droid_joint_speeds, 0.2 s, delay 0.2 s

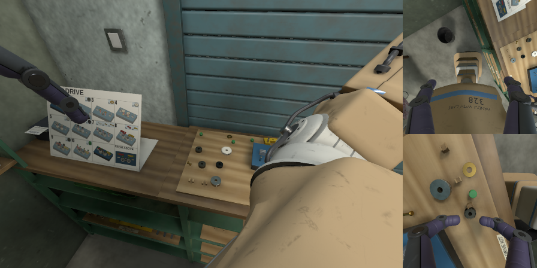R joints 27 136 -127 131 2 -1 -25, -92 -520 39, 0 0 -100, 2 100 0, 32, tips 0 -25 130, 0 24 131. L joints 166 -19 -131 63 -2 93 -40, 280 -46 437, 0 0 -100, 0 -100 0, 126, tips 0 75 146, 0 -74 147. Torso joints 514. Base. Head -54 40. Camera 66 -73 543, 45 -62 -65, -81 -58 0

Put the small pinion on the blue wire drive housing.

[0.07, -0.09, -0.05, -0.03, 0.01, -0.07, 0.01, 0.75, 0.000, 0.000, 0.000, 0.000, 0.000, 0.000, 0.00, 0.00, 0.00, 0.00, 0.00, 0.00, 0.00, 0.00, 0.000, 0.000, 0.000, 0.000, 0.000, 0.000, 0.000, 0.000, 0.000, 0.00, 0.00, 0.00]
